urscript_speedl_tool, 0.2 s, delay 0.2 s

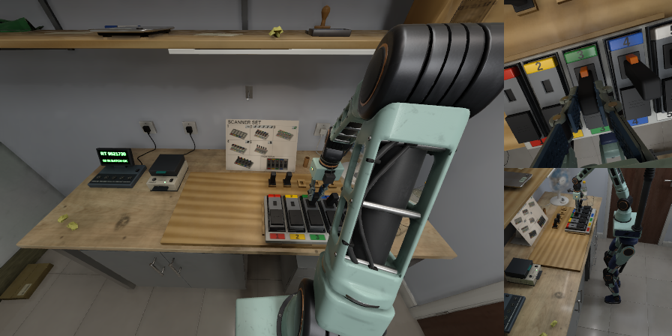R 265 559 449, 0 100 1, 100 0 -2, 23. Base. Camera 702, 0 67 74, 100 0 0

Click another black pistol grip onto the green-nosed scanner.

speedl(in_tool([0.000, 0.000, 0.008, 0.00, 0.00, 0.00]), a=5)
rq_move(231)
set_base([0.000, 0.000, 0.00])
